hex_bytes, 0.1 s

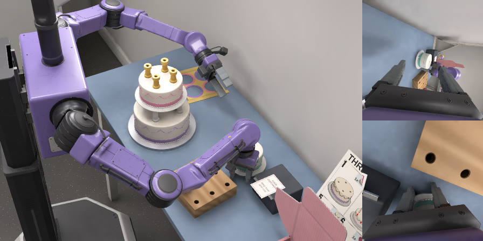R 206 1456 1260, 0 100 0, -93 0 36, 43. L 164 1332 1567, 52 46 -72, 15 -88 -45, 85. Base. Camera 1474, 0 69 72, 100 -1 0

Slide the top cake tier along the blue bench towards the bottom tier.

7997D67FE7FC80272F8B4800800800800800800185800800800
